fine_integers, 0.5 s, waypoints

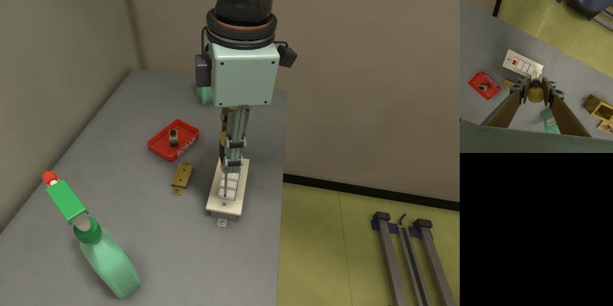R 942 -203 236, 0 0 -100, -30 95 0, 31. Base. Camera 904 151 631, 8 -67 -74, -98 -17 5
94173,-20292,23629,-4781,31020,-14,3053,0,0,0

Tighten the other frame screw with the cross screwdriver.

94443,-20471,23688,-16319,26822,14,0,-2,-14,1
